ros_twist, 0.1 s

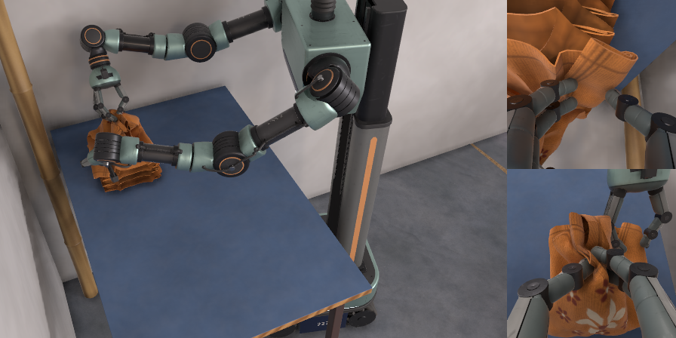R 648 -33 180, -19 64 -75, 96 29 0, 0, tips 0 -5 143, 12 7 149, -12 16 144. L 705 52 89, 25 -65 -72, 94 35 0, 29, tips 0 24 145, 12 -23 147, -12 -23 147. Base. Camera 437 1337 1201, -11 -72 -68, -99 15 0

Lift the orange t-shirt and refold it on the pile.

right_twist: {linear: {x: 0.000, y: 0.000, z: 0.000}, angular: {x: 0.00, y: 0.00, z: 0.00}}
right_gripper: {position: 0.000}
right_thumb: {thumb_x: 0.000, thumb_y: 0.000, thumb_z: 0.000}
right_index: {index_x: 0.000, index_y: 0.000, index_z: 0.000}
right_middle: {middle_x: 0.000, middle_y: 0.000, middle_z: 0.000}
left_twist: {linear: {x: -0.006, y: -0.007, z: -0.002}, angular: {x: 0.00, y: 0.00, z: 0.00}}
left_gripper: {position: 0.030}
left_thumb: {thumb_x: 0.000, thumb_y: 0.000, thumb_z: 0.000}
left_index: {index_x: 0.000, index_y: 0.000, index_z: 0.000}
left_middle: {middle_x: 0.000, middle_y: 0.000, middle_z: 0.000}
cmd_vel: {linear: {x: 0.000, y: 0.000}, angular: {z: 0.00}}
